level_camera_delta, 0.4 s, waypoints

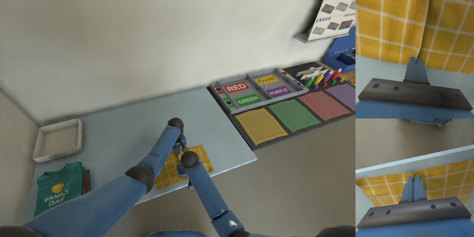R 40 836 322, -4 99 12, -95 0 -32, 5. L -4 837 455, 3 100 -9, -95 0 -31, 3. Base. Head 0 50. Camera 878, 0 77 64, 100 0 0

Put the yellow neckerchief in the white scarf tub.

R500472500500500500496 L500472500500500500499 B500500500 E500500
